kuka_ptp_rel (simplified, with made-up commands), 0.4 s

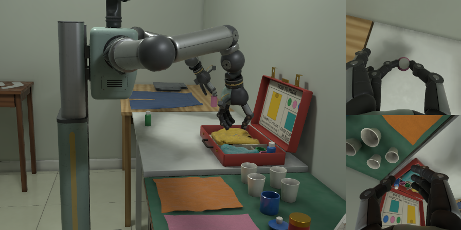R joints 132 83 -120 120 -80 13 -6, 453 -386 976, 20 21 -96, -70 71 1, 34, tips 0 -27 145, 23 25 147, 0 25 146, -23 25 147. L joints 114 71 -122 106 -50 -17 -145, 628 431 931, 59 5 -80, 9 -100 1, 18, tips 0 20 144, 23 -77 145, 0 -15 146, -23 -78 145. Torso joints 680. Base. Camera -29 -1598 1312, 20 95 -24, 98 -20 3

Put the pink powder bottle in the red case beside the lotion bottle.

R: PTP_REL {A1 0.06, A2 -0.04, A3 0.04, A4 0.01, A5 -0.07, A6 0.06, A7 0.05}
R: GRIP(34.6)
L: PTP_REL {A1 -1.69, A2 -5.94, A3 2.50, A4 5.94, A5 -1.77, A6 -2.95, A7 6.26}
L: GRIP(2.5)
